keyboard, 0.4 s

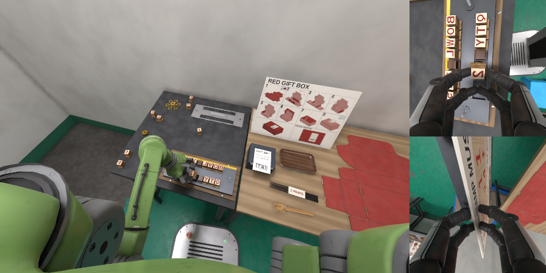R 656 423 -213, 34 93 -15, 0 16 99, 0, tips 18 -7 146, 18 7 146, -18 7 146, -18 -6 146. L -74 645 261, 34 94 9, -25 18 -95, 18, tips 18 17 146, 18 -17 146, -18 -6 142, -18 6 142. Base. Head 8 55. Camera 1540, 0 82 58, 100 0 0

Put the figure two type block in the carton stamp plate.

R> w1 L> d3 f15 s1 x15
